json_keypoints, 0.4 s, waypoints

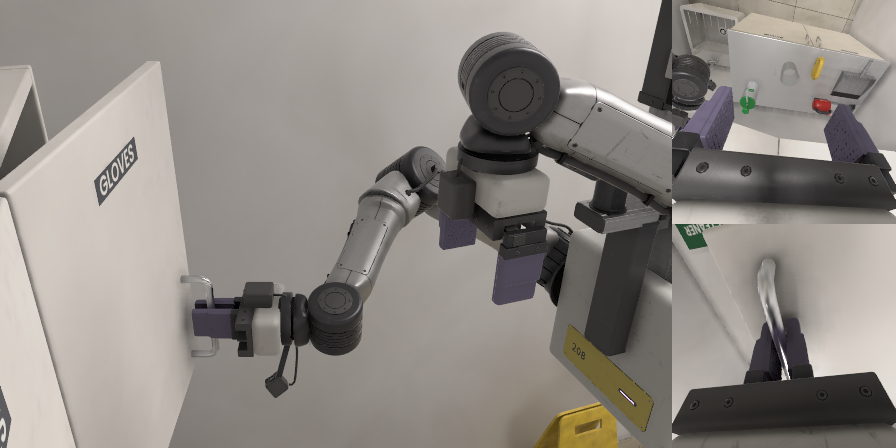R 735 -54 1540, 94 -33 0, 33 94 0, 10. L 481 191 1718, 0 0 -100, 0 100 0, 94. Base. Camera 779 636 2029, -28 -84 -46, -95 32 -1
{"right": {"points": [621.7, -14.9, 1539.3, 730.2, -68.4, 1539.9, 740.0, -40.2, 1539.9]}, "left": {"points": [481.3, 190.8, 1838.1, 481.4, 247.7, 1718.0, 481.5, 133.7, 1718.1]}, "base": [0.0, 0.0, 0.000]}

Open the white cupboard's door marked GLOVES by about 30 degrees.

{"right": {"points": [583.2, 28.5, 1538.6, 683.4, -38.2, 1538.9, 693.1, -20.7, 1538.9]}, "left": {"points": [481.2, 190.7, 1838.0, 481.3, 247.7, 1718.0, 481.4, 133.7, 1718.0]}, "base": [-0.5, 0.0, 0.000]}
